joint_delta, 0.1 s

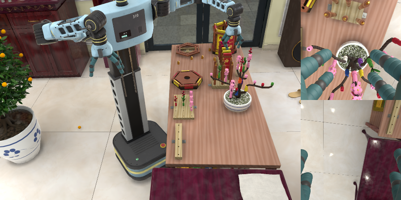R joints 130 56 -107 95 114 -105 -23, 455 -286 569, 0 0 -100, 47 88 0, 112, tips 19 -66 131, 19 66 131, -19 66 131, -19 -66 131. L joints 86 97 -90 100 89 -87 -111, 371 531 357, 1 2 -100, 40 91 2, 50, tips 18 33 131, 19 -33 131, -19 -33 131, -19 33 131. Torso joints 866. Base. Camera 1416 -566 1197, -69 34 -64, 51 86 -9

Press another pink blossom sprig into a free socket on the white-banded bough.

R498500505499499498501500r500500500 L513524453644487527496499t500500500i500500500m500500500r500501500 B500500500
